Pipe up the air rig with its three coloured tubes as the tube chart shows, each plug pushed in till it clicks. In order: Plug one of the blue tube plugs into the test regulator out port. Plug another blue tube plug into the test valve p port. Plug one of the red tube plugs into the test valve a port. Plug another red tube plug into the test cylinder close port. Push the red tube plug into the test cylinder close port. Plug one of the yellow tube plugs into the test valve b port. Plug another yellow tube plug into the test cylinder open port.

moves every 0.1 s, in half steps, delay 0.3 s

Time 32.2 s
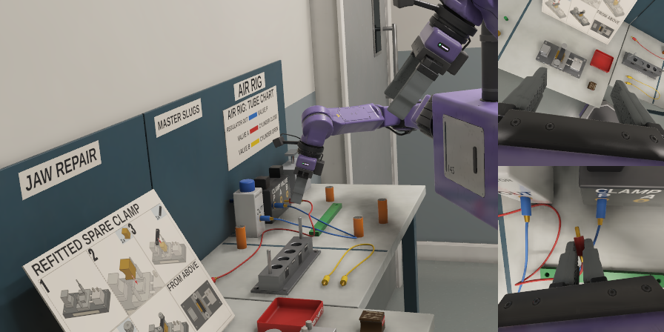C513 R517644753469595505518501598012e601600797 L548549546441579515513492599094e631572533

R508504539
hold
hold
hold
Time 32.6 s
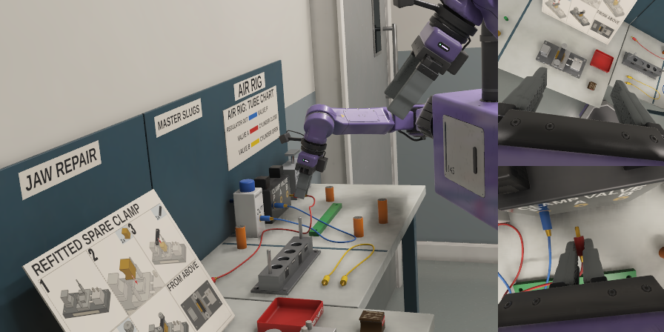C513 R520646769471595510534500594012e612605796 L548549546440579515513492599094e631572533

hold
R494510505502500501500
R484518508
R473520512
R467516513
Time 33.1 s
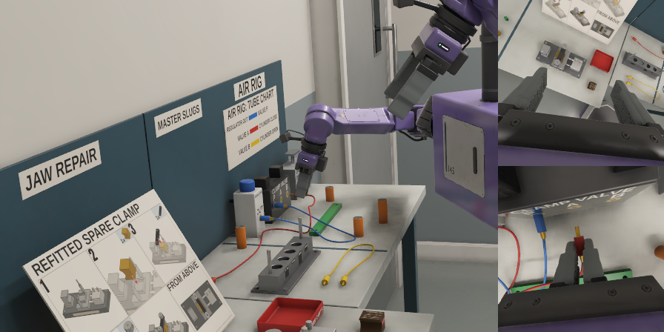C513 R520646770471595511535500593012e613605796 L548549546440579515513492599094e631572533

R467510513
R469504511
R473500509500500503500
R473498509
